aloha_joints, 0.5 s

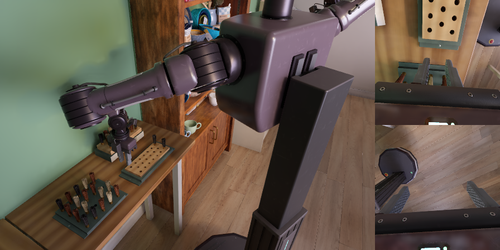R joints 38 141 -50 108 -77 36 76, 192 -589 491, 0 0 -100, 0 -100 0, 110. L joints 58 59 -89 91 -63 -16 51, 428 319 119, 0 0 -100, -92 -39 0, 29. Torso joints 935. Base. Camera -357 598 839, 65 -51 -56, -61 -79 1
[1.018, 1.034, -1.545, 1.592, -1.108, -0.284, 0.887, 0.26, 0.661, 2.458, -0.870, 1.889, -1.350, 0.627, 1.321, 1.00, 0.935, 0.000, 0.000, 0.000]

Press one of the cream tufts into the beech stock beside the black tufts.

[0.953, 1.188, -1.550, 1.522, -0.994, -0.193, 0.674, 0.26, 0.659, 2.456, -0.869, 1.888, -1.349, 0.626, 1.323, 1.00, 0.935, 0.000, 0.000, 0.000]
